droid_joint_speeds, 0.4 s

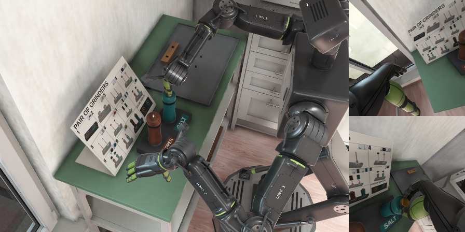R joints 103 -1 -109 75 84 -105 140, 513 -25 993, 0 -1 -100, 37 -93 1, 21, tips 15 28 124, 24 64 125, 7 64 125, -10 42 58, -22 41 53. L joints 32 59 -9 114 56 -90 25, 475 369 1024, 0 0 -100, -100 0 0, 96, tips 15 12 123, 21 -106 124, 4 -106 125, -13 -107 122, -28 -104 102. Torso joints 436. Base. Camera 260 935 2085, 15 -60 -78, -97 -23 0

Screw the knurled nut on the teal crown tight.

[0.16, 0.37, -0.06, 0.73, -0.46, 0.58, -0.79, 0.66, 0.000, -0.015, 0.000, 0.001, 0.015, 0.000, 0.000, 0.017, 0.000, 0.000, 0.000, 0.007, -0.001, 0.000, 0.004, 0.00, 0.00, 0.00, 0.00, 0.00, 0.00, 0.00, 0.00, 0.000, 0.000, 0.000, 0.000, 0.000, 0.000, 0.000, 0.000, 0.000, 0.000, 0.000, 0.000, 0.000, 0.000, 0.000, 0.001, 0.000, 0.000, 0.000]
